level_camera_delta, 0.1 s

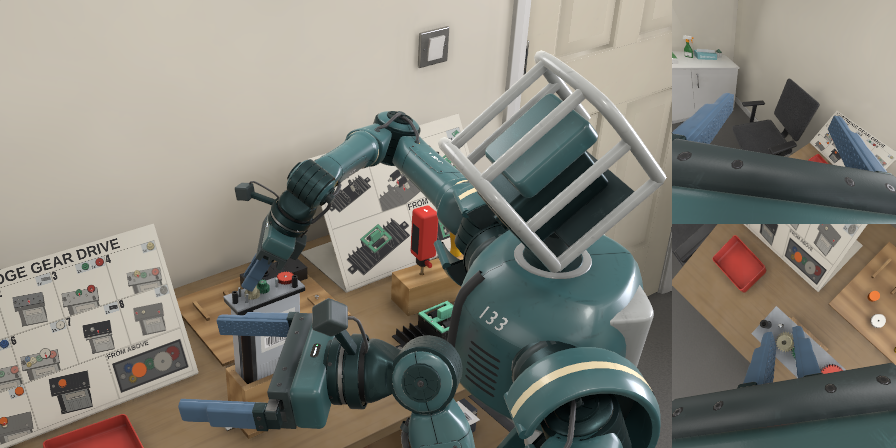R -145 885 1292, -50 87 2, 3 0 100, 21. L -122 586 706, -97 11 20, 19 -7 98, 110. Base. Camera 1184, 0 52 86, 100 0 0

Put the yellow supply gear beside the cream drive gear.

R508487520500506500500 L500500500 B500500500
